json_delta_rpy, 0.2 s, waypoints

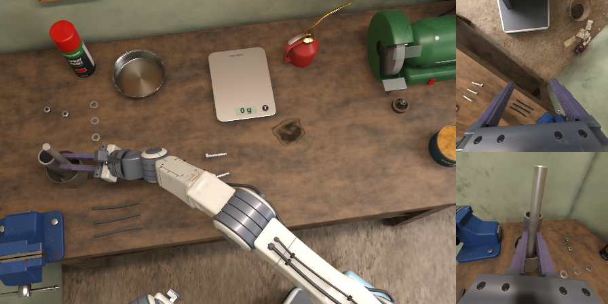R 1038 -79 142, 83 47 -31, 50 -87 0, 16. L 623 43 235, 0 0 -100, 0 100 0, 80. Camera 542 -64 1210, 18 -24 -95, -80 -60 0

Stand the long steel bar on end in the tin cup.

{"right": {"position": {"x": -0.4, "y": -0.3, "z": -24.1}, "rotation": {"roll": 0.1, "pitch": -0.1, "yaw": 0.0}, "grip": 0.00}, "left": {"position": {"x": -0.2, "y": -0.1, "z": 0.2}}}
